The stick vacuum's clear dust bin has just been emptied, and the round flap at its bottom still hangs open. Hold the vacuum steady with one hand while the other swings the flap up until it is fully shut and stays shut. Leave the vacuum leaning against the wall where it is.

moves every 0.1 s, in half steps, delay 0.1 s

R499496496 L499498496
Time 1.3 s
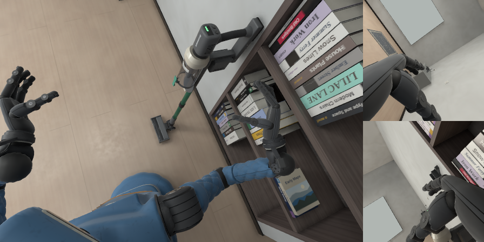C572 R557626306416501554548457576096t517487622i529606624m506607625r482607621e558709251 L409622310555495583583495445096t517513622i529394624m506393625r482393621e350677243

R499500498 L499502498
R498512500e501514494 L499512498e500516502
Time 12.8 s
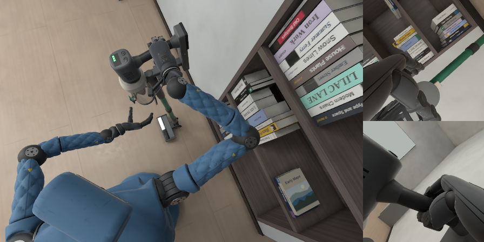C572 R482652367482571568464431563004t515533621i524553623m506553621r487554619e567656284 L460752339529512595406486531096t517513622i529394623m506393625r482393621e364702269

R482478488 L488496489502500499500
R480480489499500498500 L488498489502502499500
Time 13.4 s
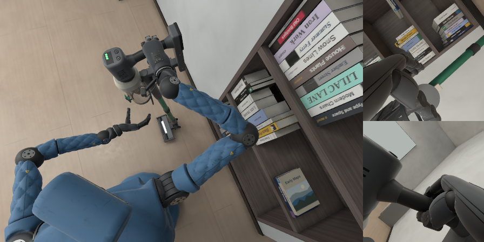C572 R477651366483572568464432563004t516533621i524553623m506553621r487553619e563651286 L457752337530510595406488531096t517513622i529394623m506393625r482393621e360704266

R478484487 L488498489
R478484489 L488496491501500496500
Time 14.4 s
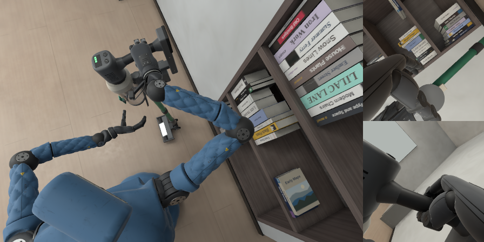C572 R467655365482571568464431563004t516533621i524553623m506553621r487553619e558647289 L451753334531508595406491532096t517513622i529394623m506393625r482393621e354707264

R498494491
R499496494
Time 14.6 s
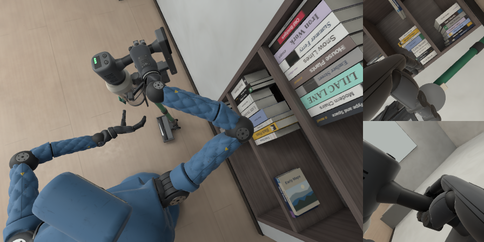C572 R467655364482571568464431563003t516533621i524553623m506553621r487553619e558647289 L451753334531507595406491532096t517513622i529394623m506393625r482393621e354707263

hold
hold
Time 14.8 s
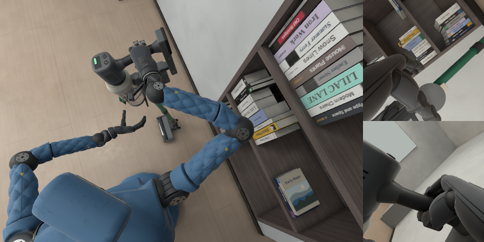C572 R467655364482571568464431563002t516534620i524554623m506553621r487553619e558647289 L451753334531508595406491532096t517513622i529394623m506393625r482393621e354707263

hold
Rt505523491i499484493 L500496498
L505496505
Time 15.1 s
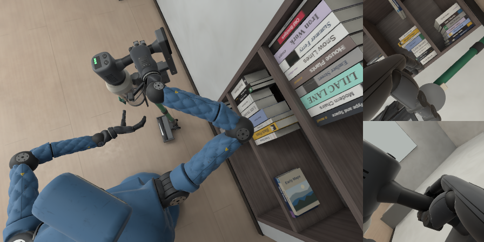C572 R467656364482571568464431563002t516535620i524554623m506553621r487553619e558647289 L451753334531508595406491532096t517513622i529394623m506393625r482393621e355707264

L511498515502502499500
L518502527501502496500
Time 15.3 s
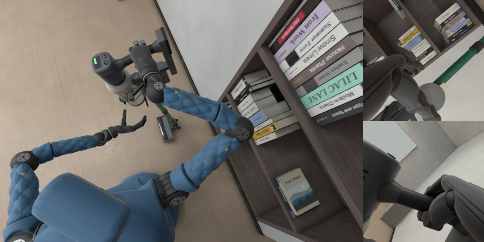C572 R467656364482571568464431563002t516535620i524554623m506553621r487553619e558647289 L453753337532507594406491533096t517513622i529394623m506393625r482393621e356708264

L524504537501502494500
L526502539
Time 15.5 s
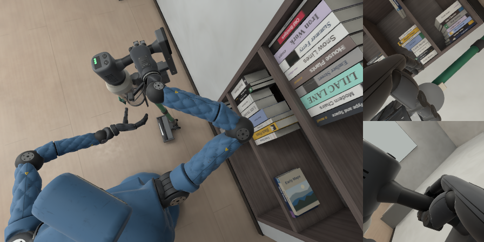C572 R467656364482571568464431563002t516535620i524554623m506553621r487553619e558647289 L456754342533506594406493533096t517513622i529394623m506393625r482393621e361709265

L526502539501502496500
L522500538
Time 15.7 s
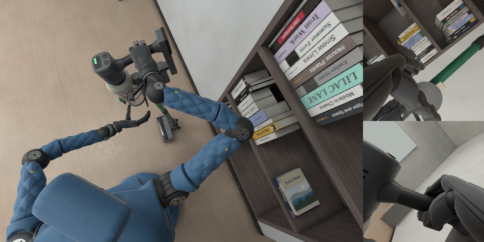C572 R467656364482572568464431563002t516535620i524554623m506553621r487553619e558647289 L458755345533505594406494534096t517513622i529394623m506393625r482393621e366709268

L520498538500502498500e553502512
L515498534e548508507
